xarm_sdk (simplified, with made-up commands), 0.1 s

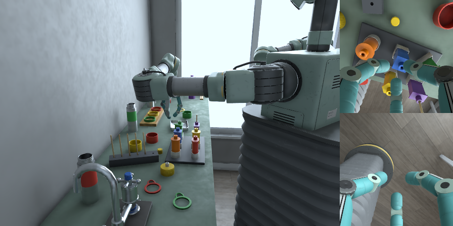R 415 -255 210, -1 0 -100, -38 -93 0, 31, tips 0 -24 147, 20 12 146, -20 12 146. L 529 226 195, 0 0 -100, 98 21 0, 24, tips 0 20 147, 17 -10 147, -17 -10 146. Base. Camera -372 778 546, 81 -50 -31, -53 -85 -2
right.set_servo_cartesian([415.4, -254.8, 209.6, 179.9, 0.5, -22.0])
right.set_gripper_position(184)
right.move_thumb(0.0, -23.8, 146.8)
right.move_index(20.1, 11.8, 146.4)
right.move_middle(-19.7, 11.8, 146.2)
left.set_servo_cartesian([529.0, 225.9, 194.8, 179.8, 0.1, 102.1])
left.set_gripper_position(144)
left.move_thumb(0.0, 20.1, 146.6)
left.move_index(17.2, -9.9, 146.9)
left.move_middle(-17.2, -10.2, 146.3)
base.move(0.0, 0.0, 0.0)

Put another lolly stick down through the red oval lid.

right.set_servo_cartesian([415.5, -254.6, 209.7, 179.8, 0.4, -22.0])
right.set_gripper_position(181)
right.move_index(20.1, 11.6, 145.6)
right.move_middle(-19.9, 11.6, 146.3)
left.set_servo_cartesian([521.8, 294.1, 195.5, 179.8, 0.0, 108.1])
left.set_gripper_position(141)
left.move_thumb(0.0, 20.2, 146.5)
left.move_index(17.1, -9.7, 147.0)
left.move_middle(-16.7, -9.5, 146.2)
base.move(0.0, -0.1, 0.0)
